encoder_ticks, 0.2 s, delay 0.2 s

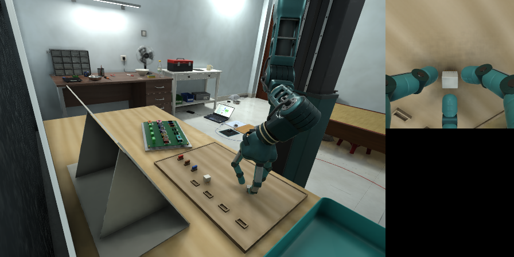R joints -56 11 79 -37 -106 -70, 317 236 40, 0 0 -100, -50 86 0, 31, tips 0 -24 152, 21 12 153, -21 12 152. Torso joints 801. Base. Camera 681 582 400, -40 -83 -39, -91 41 7
1412,2170,2948,1624,840,1255,31,0,-24,152,21,12,153,-21,12,152,801,0,0,2048

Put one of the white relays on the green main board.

1412,2172,2925,1628,857,1268,31,0,-24,152,21,12,153,-21,12,152,801,0,0,2048
